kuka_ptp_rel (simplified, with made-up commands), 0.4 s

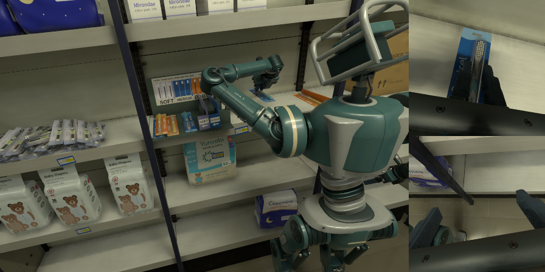R joints -55 17 28 122 63 -45 131, 223 -356 792, 60 23 -77, 35 -94 0, 110. L joints 134 45 -105 120 -101 82 82, 484 179 1247, 71 10 -70, 14 -99 0, 17. Torso joints 451. Base. Camera -589 492 1595, 88 -1 -48, -6 -99 -9

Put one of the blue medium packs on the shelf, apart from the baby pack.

R: PTP_REL {A1 -0.04, A2 -0.01, A3 0.05, A4 0.14, A5 -0.06, A6 -0.06, A7 0.11}
L: PTP_REL {A1 -5.31, A2 -16.45, A3 -0.16, A4 -8.93, A5 -2.61, A6 -1.30, A7 8.65}
L: GRIP(14.5)
